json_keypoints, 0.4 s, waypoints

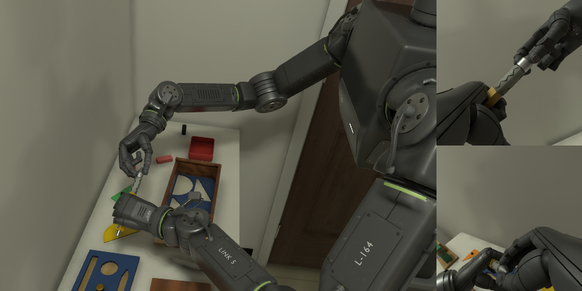R 519 32 990, -43 76 -49, 90 42 -13, 9, tips 13 29 104, 20 50 105, 5 50 106, -8 33 50, -18 33 45. L 545 73 914, 53 -48 -69, -82 -10 -57, 21, tips 9 -1 104, 18 -36 54, 4 -33 54, -9 -31 50, -18 -31 46. Base. Camera 338 636 1516, 3 -82 -57, -99 -12 12
{"right": {"points": [570.2, -58.9, 1048.7, 505.9, 26.3, 992.0, 531.6, 38.3, 988.2], "thumb": [12.9, 28.5, 104.1], "index": [19.9, 49.7, 105.1], "middle": [5.5, 49.8, 106.1], "ring": [-7.7, 33.2, 49.7], "little": [-17.6, 33.2, 45.0]}, "left": {"points": [481.1, 131.3, 996.7, 528.4, 71.2, 902.0, 562.2, 75.1, 925.3], "thumb": [8.7, -0.6, 104.3], "index": [17.7, -35.5, 53.5], "middle": [4.5, -33.2, 54.0], "ring": [-8.5, -31.3, 49.9], "little": [-17.6, -31.0, 46.2]}, "base": [0.0, 0.0, 0.000]}

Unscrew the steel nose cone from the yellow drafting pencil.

{"right": {"points": [534.0, -32.5, 1092.0, 514.2, 24.2, 987.6, 521.8, 40.3, 996.8], "thumb": [13.6, 38.6, 101.2], "index": [18.5, 43.4, 103.4], "middle": [4.8, 41.7, 102.1], "ring": [-8.8, 34.2, 47.7], "little": [-17.6, 34.2, 43.0]}, "left": {"points": [481.5, 131.9, 996.7, 528.6, 71.5, 902.1, 562.4, 75.4, 925.4], "index": [17.9, -35.2, 53.4], "middle": [4.5, -33.3, 54.6], "ring": [-8.5, -32.9, 49.7], "little": [-17.0, -34.3, 43.8]}, "base": [0.1, 0.0, 0.000]}
